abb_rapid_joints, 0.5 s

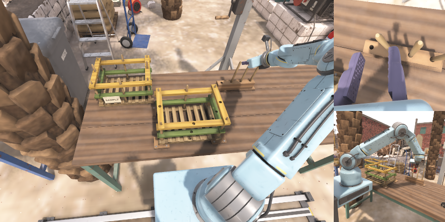R joints 56 50 30 84 -127 -35 -88, 659 -319 231, 72 27 -64, 35 -94 0, 34. Torso joints 578. Base. Head -6 54. Camera 12 177 756, 58 -6 -81, -10 -100 0
MoveAbsJ [56.3,50.3,29.8,84.4,-127.5,-34.5,-87.8], vmax, fine, tool0;
g_MoveTo 33.6;
Set_torso [578.2];
Set_base [0.0,0.0,0.0];
Set_head [-5.7,54.5];

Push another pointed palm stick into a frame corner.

MoveAbsJ [52.5,55.0,29.1,81.2,-127.5,-31.3,-89.5], vmax, fine, tool0;
Set_base [0.0,-0.1,0.0];
